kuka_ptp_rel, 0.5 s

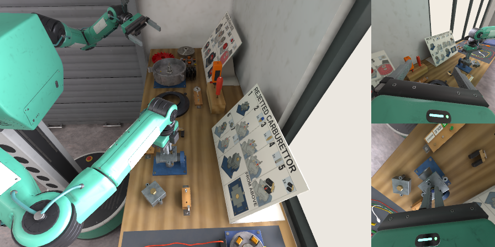R joints 78 30 -85 96 -100 90 -92, 597 -107 130, 0 0 -100, 39 92 0, 8. L joints -18 57 38 138 -93 47 -21, 474 350 361, 80 -55 -23, -59 -77 -23, 110. Torso joints 656. Base. Camera 694 -529 764, -4 66 -75, 100 6 0

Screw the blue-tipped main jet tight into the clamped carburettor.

R: PTP_REL {A1 -2.87, A2 -0.28, A3 3.86, A4 0.05, A5 -2.35, A6 2.53, A7 63.56}
R: GRIP(6.3)
L: PTP_REL {A1 0.01, A2 0.01, A3 -0.04, A4 -0.05, A5 0.01, A6 -0.02, A7 -0.03}
